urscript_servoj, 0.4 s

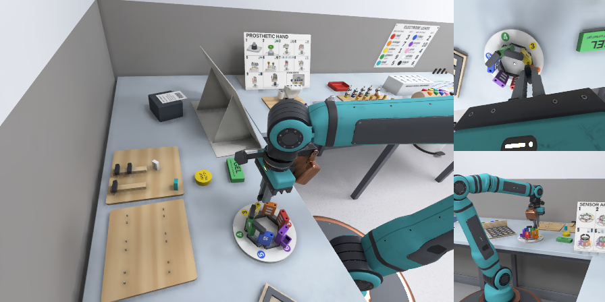R joints 36 -24 129 0 75 154, 335 -198 883, 0 0 -100, -18 -98 0, 11. Camera 639 74 1353, -40 -65 -65, -89 44 10
servoj([0.6248, -0.4262, 2.2503, -0.0016, 1.3145, 2.6933])
rq_move(230)

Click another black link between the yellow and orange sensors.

servoj([0.6214, -0.4277, 2.2581, -0.0036, 1.3114, 2.7083])
rq_move(255)
